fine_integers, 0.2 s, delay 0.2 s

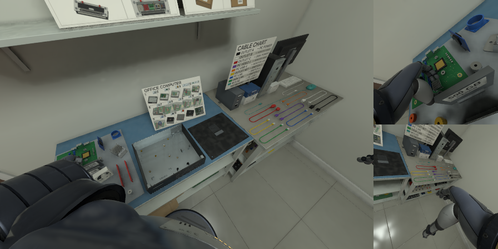R 409 -410 373, 0 0 -100, 100 0 0, 96, tips 15 -12 123, 21 106 124, 4 106 125, -13 107 122, -28 104 102. L 158 704 25, 4 5 -100, -59 -81 -7, 35, tips 15 -22 124, 24 -72 125, 6 -72 125, -10 -40 66, -21 -39 60. Base. Camera 122 28 726, 60 24 -76, 37 -93 0
40945,-40991,37279,22214,22215,-4,9600,1495,-1204,12306,2111,10565,12424,395,10632,12532,-1254,10668,12163,-2815,10436,10223,15804,70422,2518,-29282,9519,-348,3529,1500,-2188,12398,2351,-7218,12518,584,-7216,12489,-1011,-4009,6630,-2141,-3887,5979,0,0,0

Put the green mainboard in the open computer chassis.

40947,-40984,37280,22214,22214,-6,9600,1492,-1200,12307,2112,10562,12425,393,10631,12533,-1256,10666,12164,-2816,10434,10224,15924,70477,2636,-29273,9516,-347,3255,1506,-2576,12399,2352,-6820,12517,583,-6821,12489,-1021,-4012,6547,-2109,-3890,5991,1,0,-3
